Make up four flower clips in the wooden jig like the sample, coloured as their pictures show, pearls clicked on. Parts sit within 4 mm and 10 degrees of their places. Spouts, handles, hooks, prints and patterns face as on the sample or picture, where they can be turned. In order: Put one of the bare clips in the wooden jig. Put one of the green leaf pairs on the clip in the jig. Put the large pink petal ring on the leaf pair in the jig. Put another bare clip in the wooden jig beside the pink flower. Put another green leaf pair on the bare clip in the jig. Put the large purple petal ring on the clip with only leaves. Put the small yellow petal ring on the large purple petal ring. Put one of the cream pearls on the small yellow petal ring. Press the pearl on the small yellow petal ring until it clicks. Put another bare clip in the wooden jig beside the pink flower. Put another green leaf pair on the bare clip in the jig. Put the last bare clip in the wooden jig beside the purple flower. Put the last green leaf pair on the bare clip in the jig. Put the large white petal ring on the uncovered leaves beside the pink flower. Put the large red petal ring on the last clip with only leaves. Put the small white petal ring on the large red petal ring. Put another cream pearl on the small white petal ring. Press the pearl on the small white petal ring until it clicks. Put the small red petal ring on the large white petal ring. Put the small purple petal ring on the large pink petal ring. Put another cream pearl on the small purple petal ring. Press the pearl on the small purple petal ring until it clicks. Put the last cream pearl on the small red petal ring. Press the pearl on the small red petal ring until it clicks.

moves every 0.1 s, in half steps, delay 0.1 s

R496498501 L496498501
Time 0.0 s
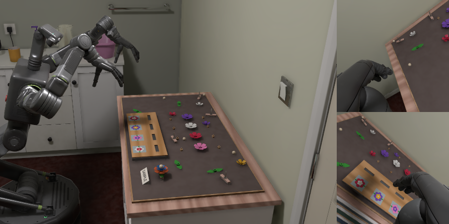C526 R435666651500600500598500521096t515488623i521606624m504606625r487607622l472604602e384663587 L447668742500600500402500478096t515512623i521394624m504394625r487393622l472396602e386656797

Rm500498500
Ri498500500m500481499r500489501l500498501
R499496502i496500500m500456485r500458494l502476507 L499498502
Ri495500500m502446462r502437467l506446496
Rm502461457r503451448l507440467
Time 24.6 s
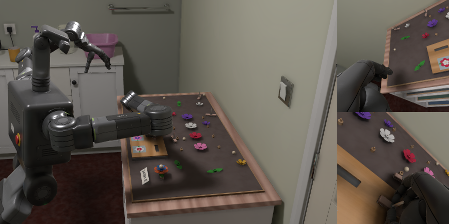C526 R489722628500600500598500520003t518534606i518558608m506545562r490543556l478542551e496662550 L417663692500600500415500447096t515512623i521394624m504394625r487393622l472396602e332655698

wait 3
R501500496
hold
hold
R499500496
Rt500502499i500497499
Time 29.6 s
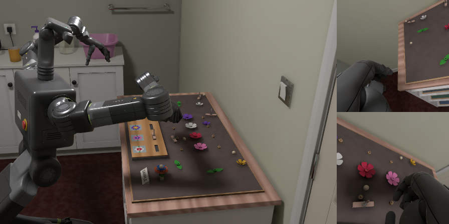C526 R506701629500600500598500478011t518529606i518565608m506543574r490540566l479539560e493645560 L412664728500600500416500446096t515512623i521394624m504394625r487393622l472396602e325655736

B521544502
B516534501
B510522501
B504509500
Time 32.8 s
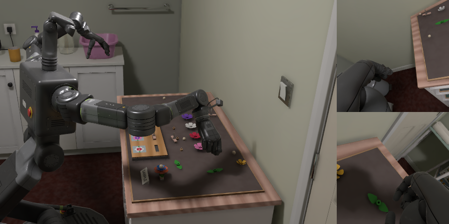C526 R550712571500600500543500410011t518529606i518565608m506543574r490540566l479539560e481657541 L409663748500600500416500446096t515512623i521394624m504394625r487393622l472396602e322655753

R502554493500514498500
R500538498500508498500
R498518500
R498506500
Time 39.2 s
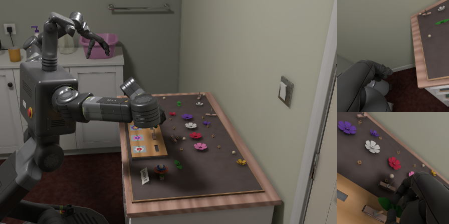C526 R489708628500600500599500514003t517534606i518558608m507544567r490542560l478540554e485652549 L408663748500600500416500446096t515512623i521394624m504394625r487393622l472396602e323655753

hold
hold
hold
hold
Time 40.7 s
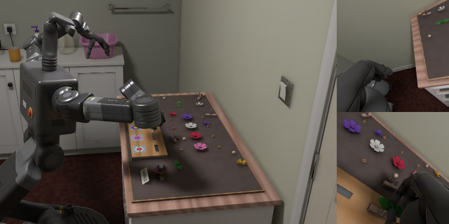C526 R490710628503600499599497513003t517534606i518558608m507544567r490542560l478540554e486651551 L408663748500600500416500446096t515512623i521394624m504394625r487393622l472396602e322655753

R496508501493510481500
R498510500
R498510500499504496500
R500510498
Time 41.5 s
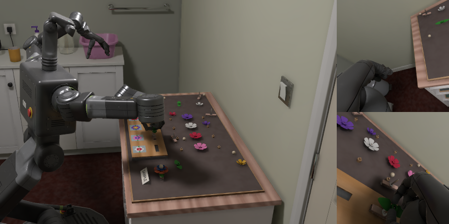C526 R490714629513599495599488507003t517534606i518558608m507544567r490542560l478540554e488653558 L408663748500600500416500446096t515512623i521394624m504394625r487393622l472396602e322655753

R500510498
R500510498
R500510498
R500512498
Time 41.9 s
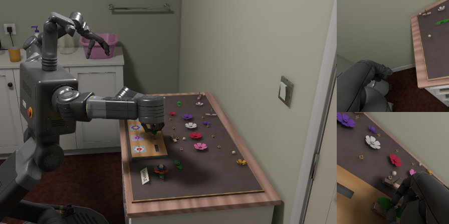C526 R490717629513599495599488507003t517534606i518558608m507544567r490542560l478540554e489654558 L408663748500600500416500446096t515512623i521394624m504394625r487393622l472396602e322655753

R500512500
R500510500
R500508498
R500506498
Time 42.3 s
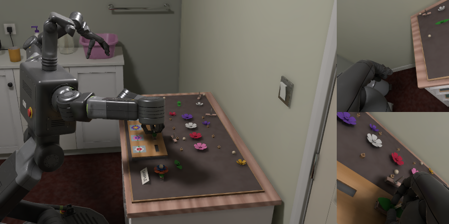C526 R490719629513599495599488507003t517534606i518558608m507544567r490542560l478540554e489655559 L408663748500600500416500446096t515512623i521394624m504394625r487393622l472396602e322655753

hold
hold
Rt501503498
Ri501496498
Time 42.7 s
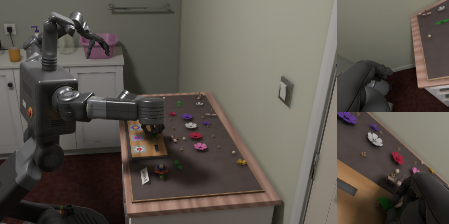C526 R490720629513599495599488507003t517534606i518558608m507544567r490542560l478540554e489655559 L408663748500600500416500446096t515512623i521394624m504394625r487393622l472396602e322655753

Rm500500499
Rr500500499l501500499
Rt500503499
hold
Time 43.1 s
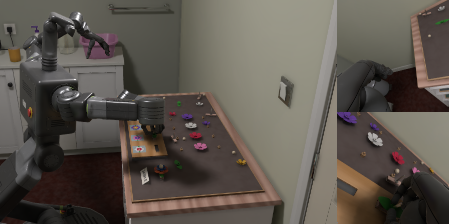C526 R490720629513599495599488507003t518534606i519558608m507544566r490542559l479540554e489655559 L408663748500600500416500446096t515512623i521394624m504394625r487393622l472396602e322655753

hold
R500498498t500501499i500498499
R500496498t500499500i500501500
hold
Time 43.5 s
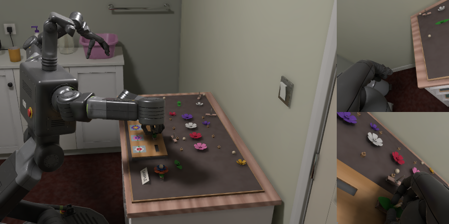C526 R490720629513599495599488507003t518534606i518558608m507544566r490542559l479540553e489655558 L408663748500600500416500446096t515512623i521394624m504394625r487393622l472396602e322655753

Rt500498500i500502500
Rt500497500i500502500
Rt500496500i500504500
Rt500498500
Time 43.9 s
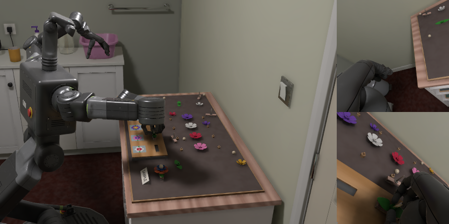C526 R490719629513599495599488507007t518531606i519560608m507544566r490542559l479540553e489655559 L408663748500600500416500446096t515512623i521394624m504394625r487393622l472396602e322655753

hold
hold
hold
R500484498t500497500i499505500m500500502r500500502l500500502
R503466497t499491500i498510499m500499505r500500503l500499504
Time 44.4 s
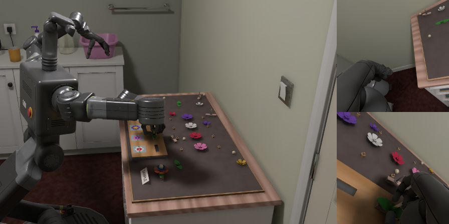C526 R490719629513599495599488507010t518529606i519563608m507544566r490542559l479540553e489655558 L408663748500600500416500446096t515512623i521394624m504394625r487393622l472396602e322655753

R515446494500498500500t497487503i497514500m500500506r500500503
R532434488501498504500t498488503i498512502m500500505l500499504
R560436477501496506500r500500502l500500502
R587448469504496507500m500500502r500500502l501500502
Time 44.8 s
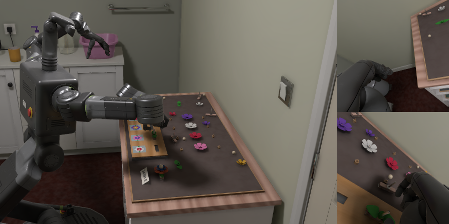C526 R494709627511599495599489508031t516515609i516579609m507544573r490542562l478539558e485651550 L408663748500600500416500446096t515512623i521394624m504394625r487393622l472396602e322655753

R606468462503496505500r500500502
R612484460503496505500
R614496460501494506500r500499501
R614506462502494508500r500499501
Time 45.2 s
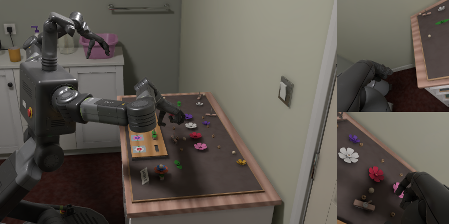C526 R514703620507600498599494511034t516513609i516580610m506544574r490542564l479539559e479653538 L408663748500600500416500446096t515512623i521394624m504394625r487393622l472396602e322655753

R606520464503496505500e493508487
R593536467503496505500r500499501
R568550475503496503500
R545558483501496504500
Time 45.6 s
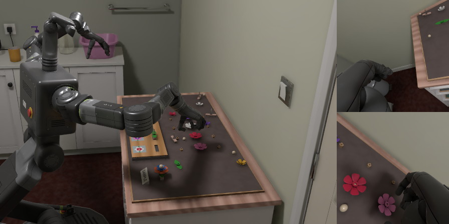C526 R535708614502600499599499515034t516513609i516580610m506544574r490540566l479539559e479655537 L409663748500600500416500446096t515512623i521394624m504394625r487393622l472396602e323655753

R523552492
R510538498
R500520500
hold
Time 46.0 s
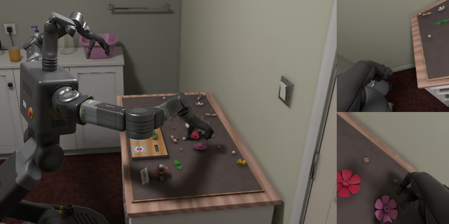C526 R539717612500600499599500516034t516513609i516580610m506544574r490540566l479539559e479657538 L409663748500600500416500446096t515512623i521394624m504394625r487393622l472396602e323655753

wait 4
R498498500
hold
R496498501
hold
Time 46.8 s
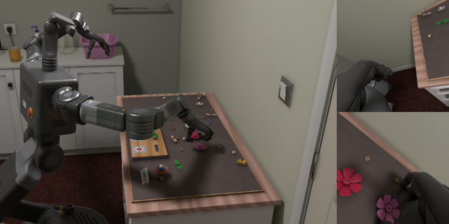C526 R539718612500600500599500516034t516513609i516580610m506544574r490540566l479539559e479658538 L409663748500600500416500446096t515512623i521394624m504394625r487393622l472396602e323655753

hold
hold
R505508497
R509518494502500501500
R509524494
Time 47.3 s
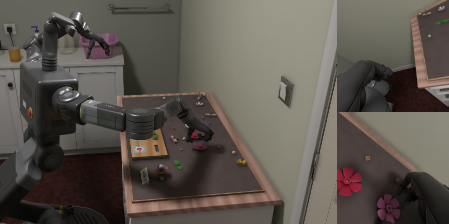C526 R540720612500600500599500516034t516513609i516580610m506544574r490540566l479539559e480658538 L409663748500600500416500446096t515512623i521394624m504394625r487393622l472396602e323655753

R507520494
R503516497
R501512498
hold
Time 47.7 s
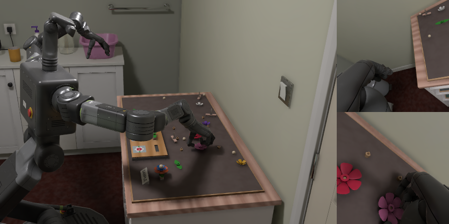C526 R541724611500600500599500516034t516513609i516580610m506544574r490540566l479539559e480659538 L409663748500600500416500446096t515512623i521394624m504394625r487393622l472396602e323655753

hold
hold
R498500500500502498500t501505497i501495497
R499502502
Rt500505498i500496499
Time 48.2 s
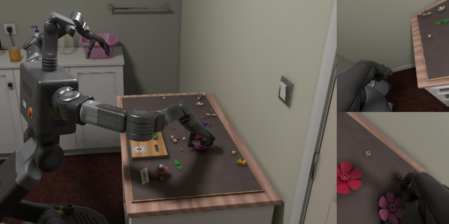C526 R541724611500600500599500515029t516516608i516577608m506544574r490540566l479539559e480659538 L409663748500600500416500446096t515512623i521394624m504394625r487393622l472396602e323655753

R500502500i500499500
Ri500498499m500500498r500500498l500500499
Rm500500497l500500498
Rm500500497r500500497l500500498
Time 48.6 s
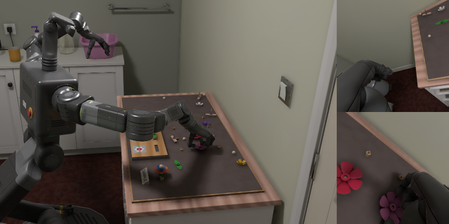C526 R541724611501600500599499515028t516517607i516577607m507544573r490540565l479539559e480659538 L408663748500600500416500446096t515512623i521394624m504394625r487393622l472396602e323655753

Rm500500497r500501498l500501498
hold
R498500500
R498496499
R498488499
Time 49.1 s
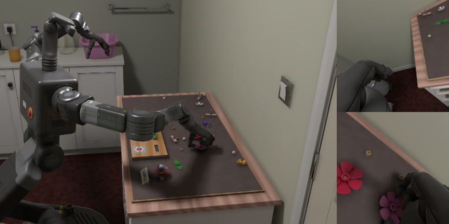C526 R541724612500600500599499515028t516517607i516577607m507544570r490541563l479540557e480659538 L408663748500600500416500446096t515512623i521394624m504394625r487393622l472396602e323655753

R500476498
R498458500
R494438501
R475424508e495474495
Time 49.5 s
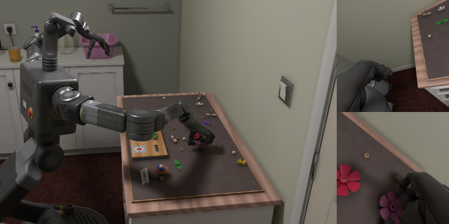C526 R541719612500600500599500515028t516517607i516577607m507544570r490541563l479540557e479658538 L409663748500600500416500446096t515512623i521394624m504394625r487393622l472396602e323655753

R447420517
R418432528498498500500
R397456533
R386476538
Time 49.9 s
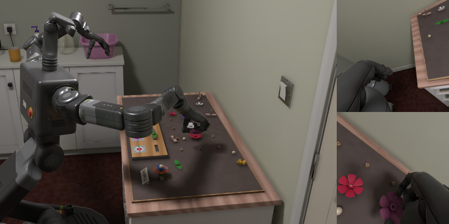C526 R529705615501600500599499516028t516517607i516577607m507544569r490541563l479540557e478654536 L409663748500600500416500446096t515512623i521394624m504394625r487393622l472396602e323655753

R384490539
R386498538
R385504536
R397508533500498502500e520482540
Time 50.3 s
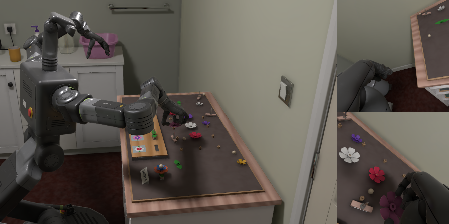C526 R506703623501600500599499516028t516517607i516577607m507544569r490541563l479540557e480652540 L408663748500600500416500446096t515512623i521394624m504394625r487393622l472396602e323655753

R414514527
R437520520
R460524512
R479520507
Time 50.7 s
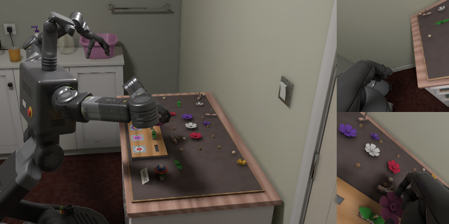C526 R491707628501600500599499517028t516517607i516577607m507544569r490541563l479540557e484650547 L408663748500600500416500446096t515512623i521394624m504394625r487393622l472396602e322655753

hold
hold
R500498498
hold
hold
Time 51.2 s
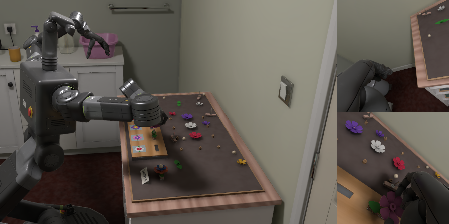C526 R489709629500600500599500517028t516517607i516577607m507544569r490541563l479540557e484651548 L408663748500600500416500446096t515512623i521394624m504394625r487393622l472396602e322655753

R500502498
R500506498500500502500
R499508496
R500506498
R500508498
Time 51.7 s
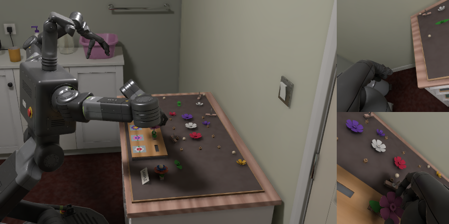C526 R489710628499600500599501517028t516517607i516577607m507544569r490541563l479540557e484651548 L408663748500600500416500446096t515512623i521394624m504394625r487393622l472396602e322655753

R500508498
R500510498
R500510498
R500510500
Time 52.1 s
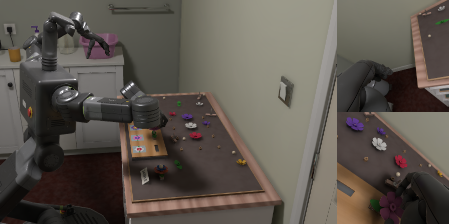C526 R489712628499600500599501517028t516517607i516577607m507544569r490541563l479540557e485652548 L408663748500600500416500446096t515512623i521394624m504394625r487393622l472396602e322655753

R500508500
R498508500
R498510499
R500510498
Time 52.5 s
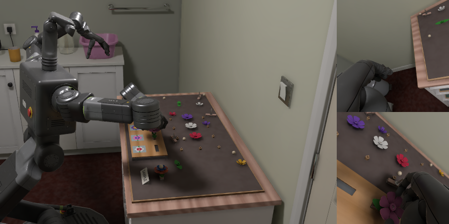C526 R489714628499600500599501517028t516517607i516577607m507544569r490541563l479540557e485653548 L408663748500600500416500446096t515512623i521394624m504394625r487393622l472396602e322655753

R500510498
R500508498
R500508498
hold
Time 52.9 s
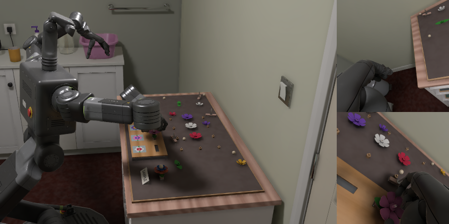C526 R489716628499600500599501517028t516517607i516577607m507544569r490541563l479540557e485654549 L408663748500600500416500446096t515512623i521394624m504394625r487393622l472396602e322655753

hold
hold
R500498500i500498500r500500499
R500496500t500499501i500500502m500500502r500500501l500499501
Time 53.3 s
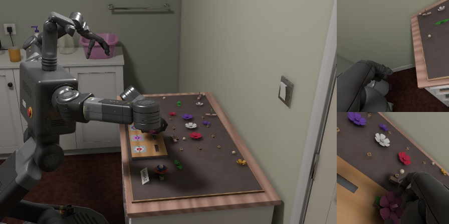C526 R489717628499600500599501517028t516518607i516577607m507544569r490541562l479540557e485654549 L408663748500600500416500446096t515512623i521394624m504394625r487393622l472396602e322655753

Rt499497502i499503503m500500504r500500502l500500502
Rt499496502m500500504l500500502
R500498498i499503501r500500502
hold
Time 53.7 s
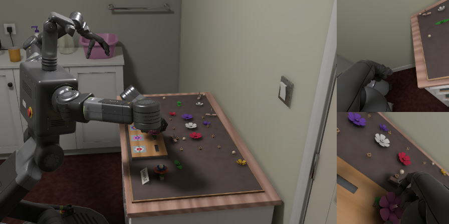C526 R489716628499600500599501517034t515514609i515580610m507544574r490541565l478540559e485654549 L408663748500600500416500446096t515512623i521394624m504394625r487393622l472396602e322655753

Rr500499502l501499501
R500492498
R500480498
R504464499
R510450500500496500500
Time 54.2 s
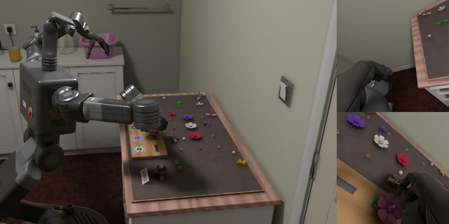C526 R489713628499600500599501517034t515513609i515581610m507544574r490540566l479539560e485653548 L408663748500600500416500446096t515512623i521394624m504394625r487393622l472396602e322655753

R529444501500492500500
R554450501502488500500
R573470503502486500500e486494477
R579500501500484498500e491502480
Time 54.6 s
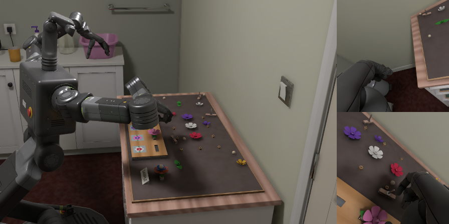C526 R498704629499600500597501524034t515513609i515581610m507544574r490540566l479539560e482651544 L408663748500600500416500446096t515512623i521394624m504394625r487393622l472396602e322655753

R566526502500486498500
R542542502501488498500
R521542501501492498500
R506536499
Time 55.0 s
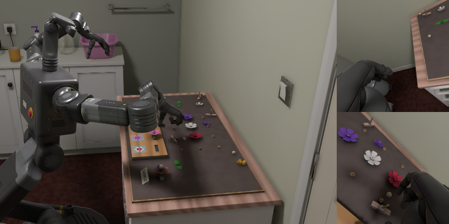C526 R508711630500600500595500532034t515513609i515581610m507544574r490540566l479539560e482654542 L409663748500600500416500446096t515512623i521394624m504394625r487393622l472396602e323655753

R501524498500498500500
hold
hold
hold
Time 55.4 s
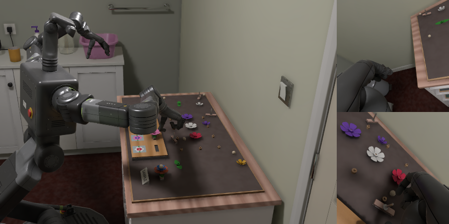C526 R508714629500600500594500533034t515513609i515581610m507544574r490540566l479539560e482655542 L409663748500600500416500446096t515512623i521394624m504394625r487393622l472396602e323655753

R506510499t501503497i501497497
R514520499t502509497i502491497
R518526498t502512498i502488498
R518524498i501492500
R512522497t500500499i500500499m500500499r500501498l500500499
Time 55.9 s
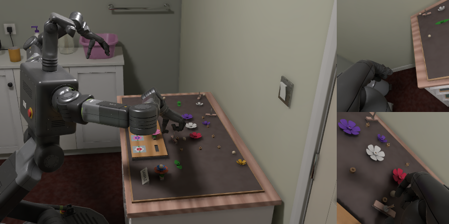C526 R511718629500600500594500533019t517523606i517570607m507544574r490540566l479539560e482657543 L409663748500600500416500446096t515512623i521394624m504394625r487393622l472396602e323655753

R506518499t500495500i500499500m500500501r500501500l500501500
R502514500t500498500i500497500m500500501
R500510500t500503501r500500501l500500501
Rt500504500
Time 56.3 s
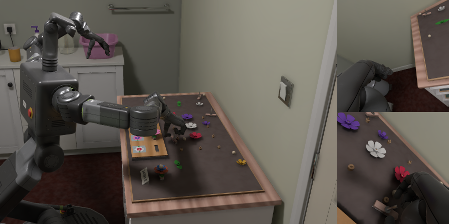C526 R513722629500600500594500533019t517522606i517568607m507544574r490541566l479540560e483658543 L409663748500600500416500446096t515512623i521394624m504394625r487393622l472396602e323655753

R498502499t500504500
Rt500501499i500498499m500500499r500500499l500500499
Rt500501500i500500501m499500500
Ri500499500
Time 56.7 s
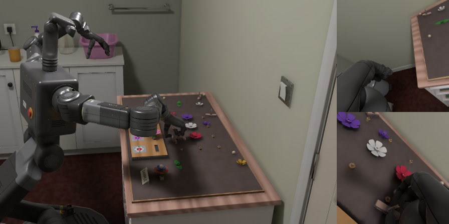C526 R512722629500600500594500533014t517526606i517566608m506544574r490540566l479539559e483658543 L409663748500600500416500446096t515512623i521394624m504394625r487393622l472396602e323655753

Rt500501500i500499500
Rt501505500i501495500r500500501l500500501
hold
Ri500495500m501500500
Rt500502500i500495500
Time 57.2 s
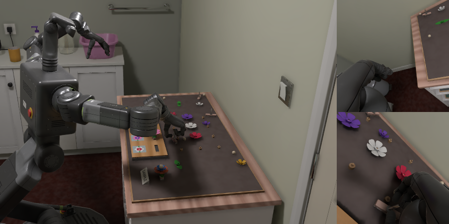C526 R512722629500600500594500533007t518531606i518561608m506544574r490540566l478539560e483658543 L409663748500600500416500446096t515512623i521394624m504394625r487393622l472396602e323655753

Rt500502500i501495500
Rt500503500i501495500
Rt500503500i501495500
Rt500503500i500495500
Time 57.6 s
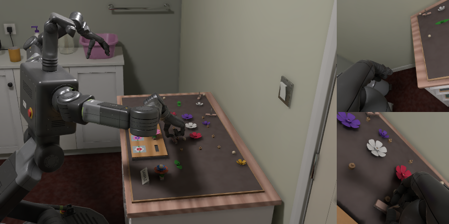C526 R512722629500600500594500533000t518534606i519555608m507544574r490540566l478539560e483658543 L409663748500600500416500446096t515512623i521394624m504394625r487393622l472396602e323655753

Rt500503500i500496500
Rt500504500
Rt500500499i500498499r500500499l500500499
Rt500502497i501496497m500500497r500500497l501500497
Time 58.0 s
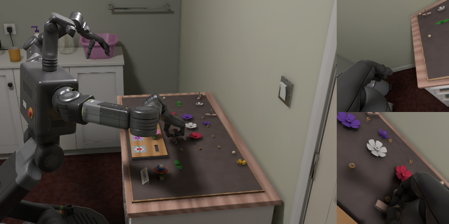C526 R512722629500600500594500533000t518536607i519553609m507544574r490540566l478539560e483658543 L408663748500600500416500446096t515512623i521394624m504394625r487393622l472396602e323655753

hold
Rt501504498i501496498m500500497r500500497l501500497
Rm500500497r500500497
Rm500500497l500500498
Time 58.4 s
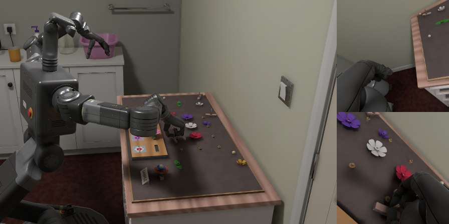C526 R513722629500600500594500533000t518536606i520551608m507544570r491540562l479539556e483658543 L409663748500600500416500446096t515512623i521394624m504394625r487393622l472396602e323655753

Rm500500497r499500497l500500498
Rt500504499m500500497l500500498
R501496498
R502494491m500501498r500501498l500501498
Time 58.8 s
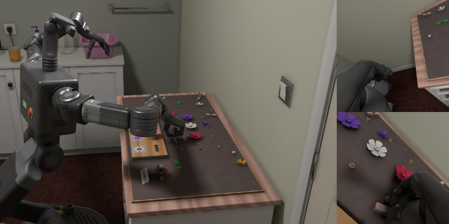C526 R513722629500600500594500533000t518536606i520552608m507544566r490540560l479539554e483658543 L409663748500600500416500446096t515512623i521394624m504394625r487393622l472396602e323655753

R506492484
R510492475
R513496468m500500499r500501499l500501499
R511500470
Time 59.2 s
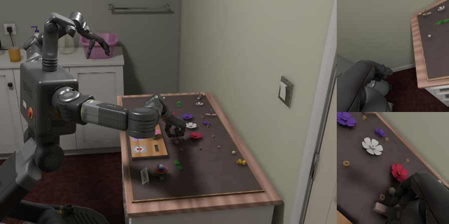C526 R514721625500600500594500533000t517536606i520552608m507545565r490541558l478541552e480658539 L409663748500600500416500446096t515512623i521394624m504394625r487393622l472396602e323655753

R507504478
hold
hold
hold
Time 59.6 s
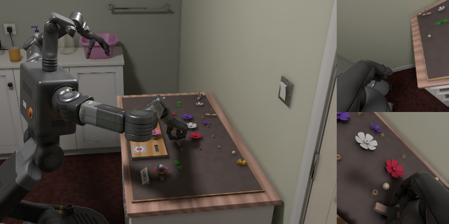C526 R515722622500600500594500533000t517536606i520552608m507545565r490542557l478541552e479659537 L409663748500600500416500446096t515512623i521394624m504394625r487393622l472396602e323655753

Rt501503499i500497498
R498500500t500501500i500499500
Rt500499500i500501500
R500498498t500499500
